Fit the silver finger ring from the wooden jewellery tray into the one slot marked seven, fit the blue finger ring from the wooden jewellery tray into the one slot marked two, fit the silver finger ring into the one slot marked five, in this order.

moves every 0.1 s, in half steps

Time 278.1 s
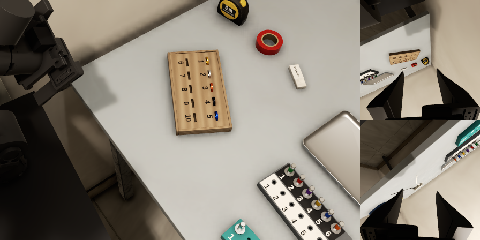C561 R561689228565552555481441578075 L458655363549567556454465582075

L500500500500500500460
L512506505498494498460
L533512516494484498471
L556522526490474497500
L572528533486466495500
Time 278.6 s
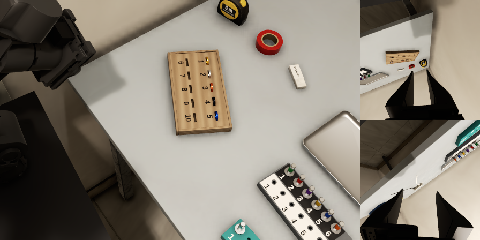C561 R561689228565552555481441578075 L465658366543569558445469578030

L581532537486462493500
L585534539484460495500
L585536541484460495500
L585536541484458495500
L585536539484460493500
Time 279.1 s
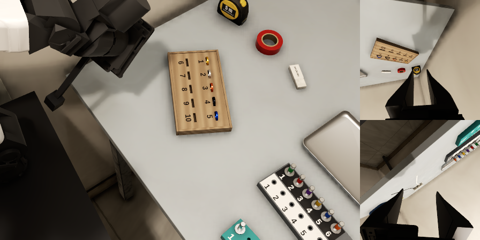C561 R561689228565552555481441578075 L485666375527575560421482559030

L585536539484460493500
L587536539484460495500
L587536539484458495500
L587536539484458495500
L585536539484460495500
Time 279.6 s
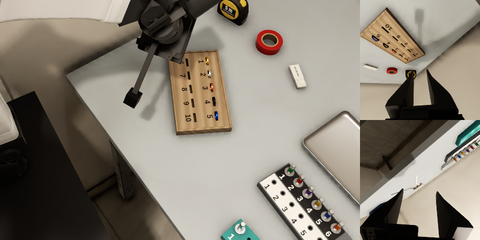C561 R561689228565552555481441578075 L505674384512582556405492532030

L583540537484460495500
L578546535484460495500
L572552531484460495500
L568560530484460495500
L556560524486464495500
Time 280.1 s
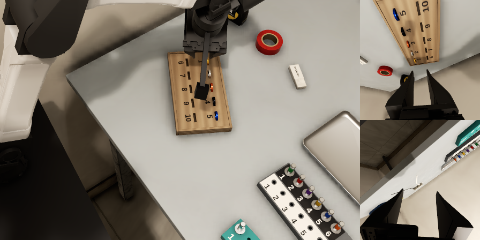C561 R561689228565552555481441578075 L521684391500588548400498504030

L541554519488470497500
L525538512492480499500
L510522505
hold
hold
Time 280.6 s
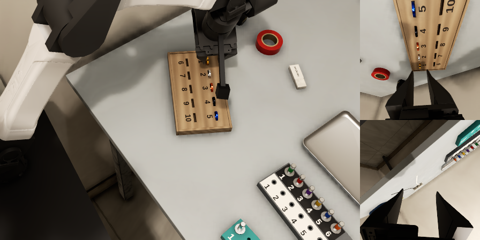C561 R561689228565552555481441578075 L527692394495590543401500489030

L502512498500500500488
L502524498
L500530500500500502500
L500530500
L502530500500502502500
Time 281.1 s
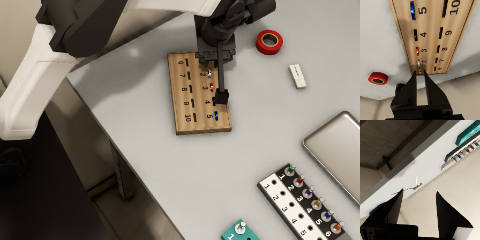C561 R561689228565552555481441578075 L527697394495590542401499490018

L502530498
L502530500502502502500
L500526500
L500518500
hold
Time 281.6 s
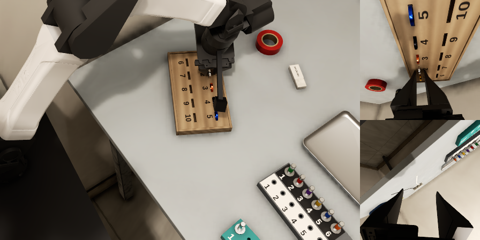C561 R561689228565552555481441578075 L527702393494590543400498491018

hold
hold
L500502500500500500482
hold
hold
hold
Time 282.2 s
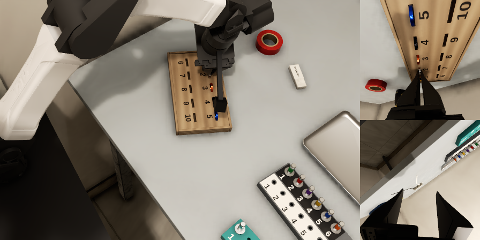C561 R561689228565552555481441578075 L527702393495590543400498491003

L500494500
L500482500
L492472499
L476468496
L457474493
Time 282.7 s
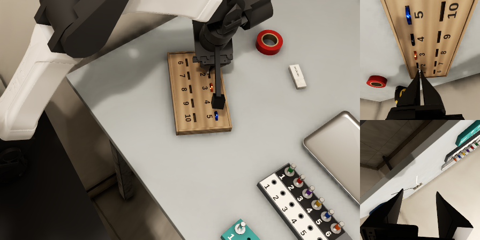C561 R561689228565552555481441578075 L525698393495590543400498491003

L441488492
L445502493500502500500
L466512494
L486514499
hold
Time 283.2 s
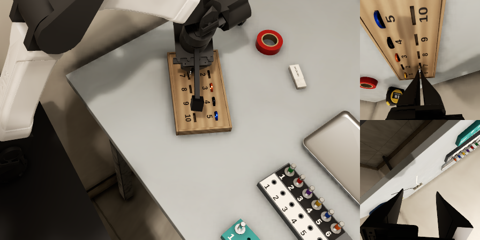C561 R561689228565552555481441578075 L516699392495590543400498491003

hold
L500500498
hold
L500502500
L498502504
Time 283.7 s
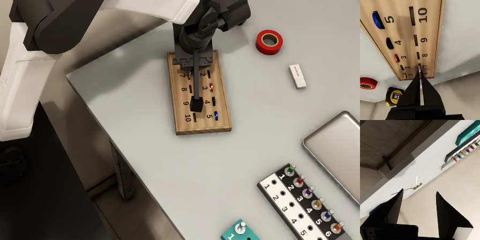C561 R561689228565552555481441578075 L516699392495590543400498491003

hold
hold
hold
L500502502
hold
L502506502
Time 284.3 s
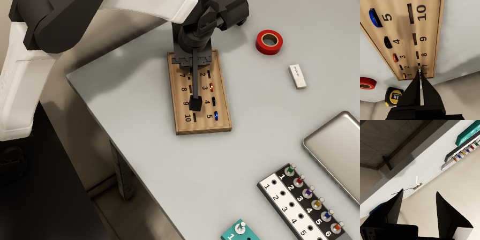C561 R561689228565552555481441578075 L515700393495590543400498491003

L502510500
L502516500
L500518500
L500514500
hold
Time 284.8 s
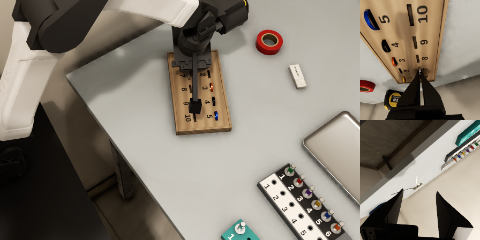C561 R561689228565552555481441578075 L515702393495590543400498491003

hold
hold
L502502500500500500515
hold
L500500500
L500496500
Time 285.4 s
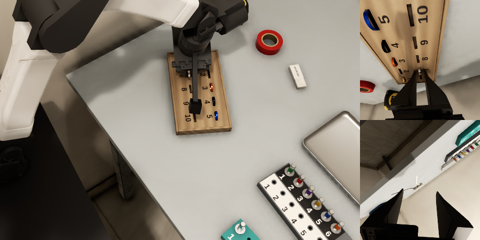C561 R561689228565552555481441578075 L516703393495590543400498491018

L500482500
L504468494
L516468471
L529478448
L539490427
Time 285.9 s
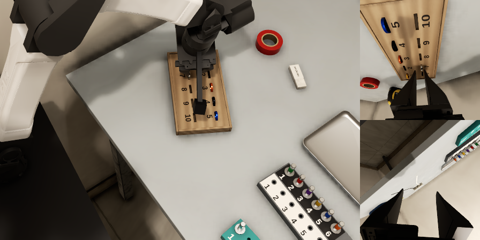C561 R561689228565552555481441578075 L518698388495590543400498492018

L545496421
L545500419
L545502419
L536510434
L525522452
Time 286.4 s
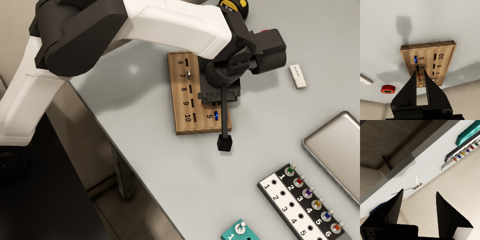C561 R561689228565552555481441578075 L528697371495590543400499492018

L512528473
L505528488
L502518498
hold
hold
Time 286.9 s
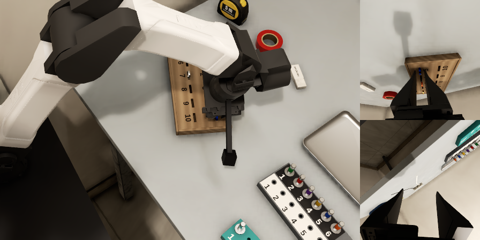C561 R561689228565552555481441578075 L530702366495590543400498492018

hold
L500502500500498502482
hold
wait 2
L498494502
L500482502
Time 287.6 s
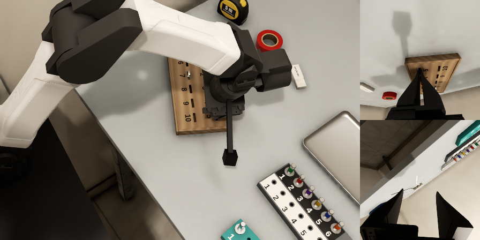C561 R561689228565552555481441578075 L530702366494590543400498491003

L500466504
L499456510
L496460530
L492476561
L489488583
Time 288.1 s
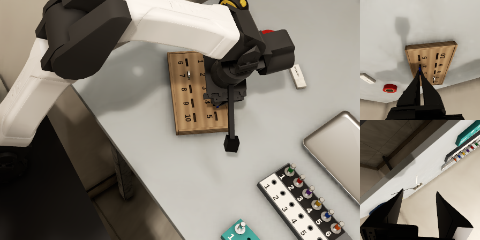C561 R561689228565552555481441578075 L530695372494590543400498491003

L490494593500502498500
L492498591
L491502585
L492508563
L496516534
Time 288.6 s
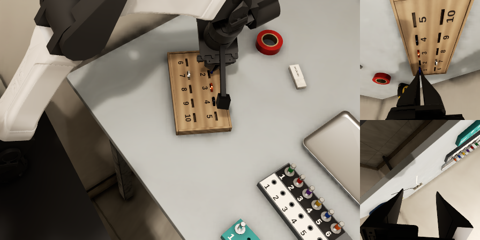C561 R561689228565552555481441578075 L528695391495590543400498491003

L499522514
L500524504
L500518500
L502510500
hold
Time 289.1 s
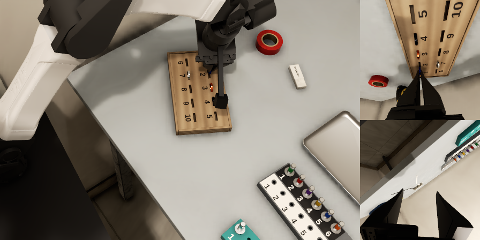C561 R561689228565552555481441578075 L527698393495590543400498491003

hold
L500502500
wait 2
L502506498
L502508496
L500510498
L500512498
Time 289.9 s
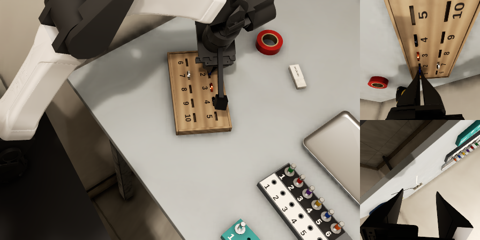C561 R561689228565552555481441578075 L527700393495590543400498491003

L500518498
L500520500
L502516500
hold
hold
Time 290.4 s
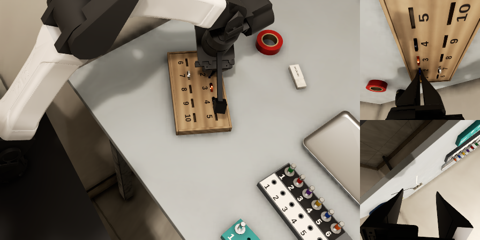C561 R561689228565552555481441578075 L528703393495590543400498491003

L500502498500500500515
L500500498
L500500500
L500498500
L500484500
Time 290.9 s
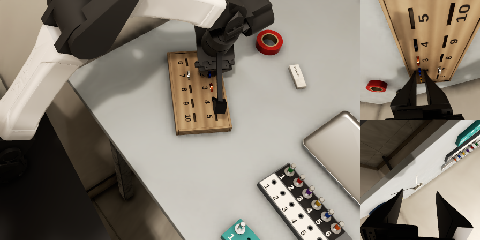C561 R561689228565552555481441578075 L527702393495590543400498492018

L494470498
L470468498
L446478495
L440498496
L452516497
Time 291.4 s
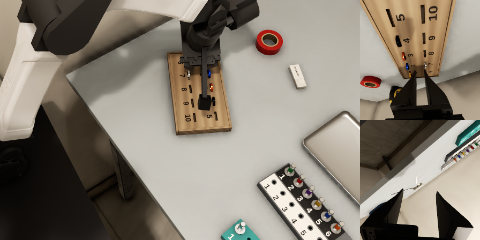C561 R561689228565552555481441578075 L518698392495590543400498491018

L472526500
L488526501
L498516500
hold
hold
hold
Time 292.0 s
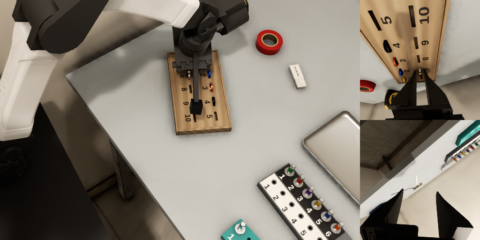C561 R561689228565552555481441578075 L516702392495590544400498491018

L500502498498502500482
hold
L500502500500500500500
L500502500
L500496500
L500482500
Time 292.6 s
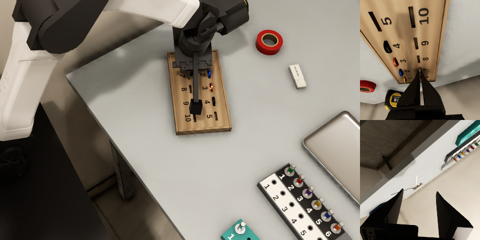C561 R561689228565552555481441578075 L516702392495590543400498492003

L503472492
L513468479
L523474458
L534484440
L541494427
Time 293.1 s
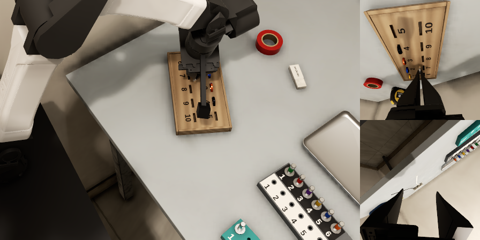C561 R561689228565552555481441578075 L519697387495590543400498492003

L545498421
L543500421
L539500427
L530504444
L518514467
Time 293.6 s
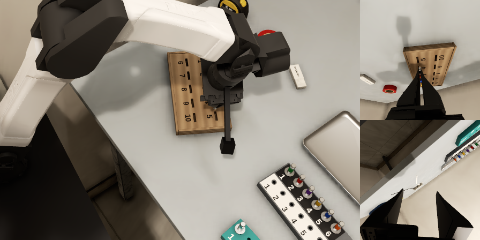C561 R561689228565552555481441578075 L530697368495590543400499492003

L507516486
hold
hold
hold
L500506502
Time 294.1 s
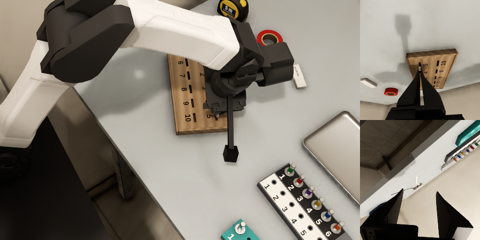C561 R561689228565552555481441578075 L531698366495590543400498492003

L500510504
L500512504
L500512502
L500516502
L498520502
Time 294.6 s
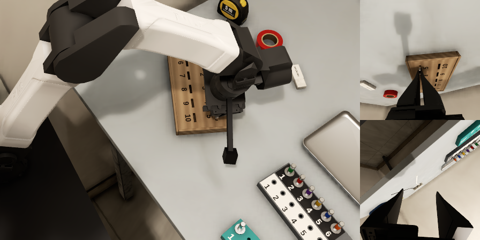C561 R561689228565552555481441578075 L531702367495590543400498492003

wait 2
L500504502
hold
L500504502500500500527
L500502502
L500500502
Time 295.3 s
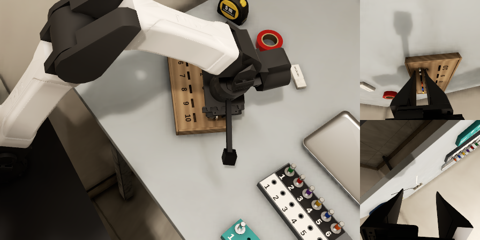C561 R561689228565552555481441578075 L530702367495590543400499492029

hold
L500498502
L500484502
L498468500
L490448497
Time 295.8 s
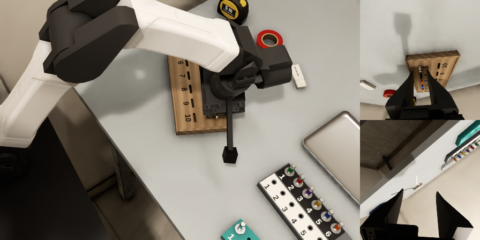C561 R561689228565552555481441578075 L530699367495590543400499491030

L476436494
L459430489
L449430483
L451438485
L459452487
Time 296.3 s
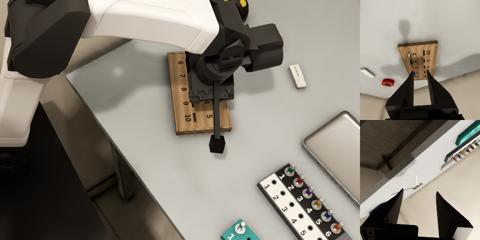C561 R561689228565552555481441578075 L522684364495590543400498492030

L475472492
hold
hold
hold
hold
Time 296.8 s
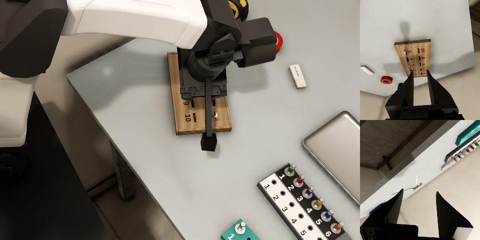C561 R561689228565552555481441578075 L519681363495590543400498492030

hold
hold
hold
hold
hold
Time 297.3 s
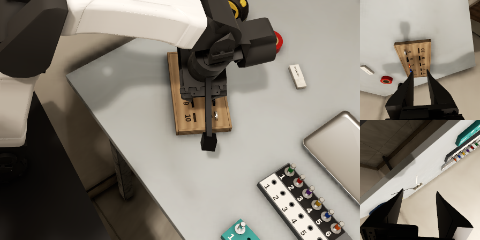C561 R561689228565552555481441578075 L519681363495590543400498492030

done
